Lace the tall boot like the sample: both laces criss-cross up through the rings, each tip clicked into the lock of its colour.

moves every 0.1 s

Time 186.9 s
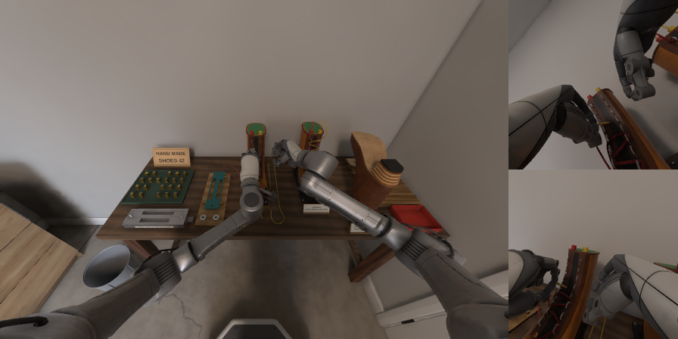C542 R516610389444575534494455589006t517535622i518567624m507547580r489544571e605611289 L493609389490541591502591459000t519455623i519442625m507453571r489455563e428633284 E500542

R496502502 L502501505
hold
R499499499 L499499499
hold
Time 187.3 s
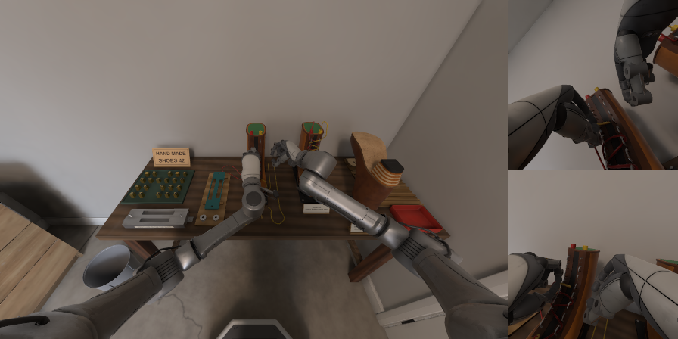C542 R515611390443575533495456590006t517535622i518567624m507547580r489544571e604611290 L493610390491541591504591460000t519455623i519442625m507453571r489455563e430632284 E500542

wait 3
R498499500 L498499499
hold
R499499499
L499499499
hold
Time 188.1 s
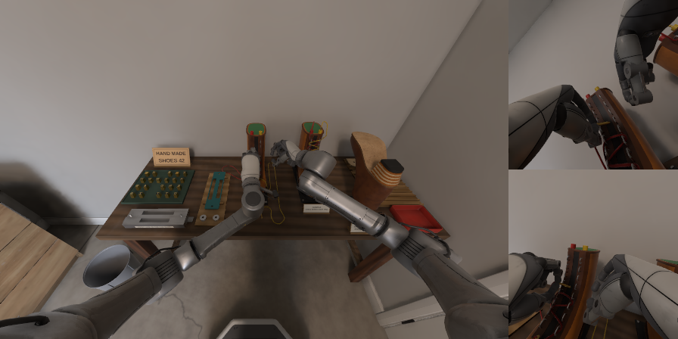C542 R515611390443575533495456590006t517535622i518567624m507547580r489544571e604611290 L493610390491541591503591460000t519455623i519442625m507453571r489455563e429632284 E500542

R499499499501501500500 L499499500501500499500
R498500500503500500500 L500501503501499495500
R497501502505500500500 L502502506501497493500
R497501503506500501500 L503502505500496494500
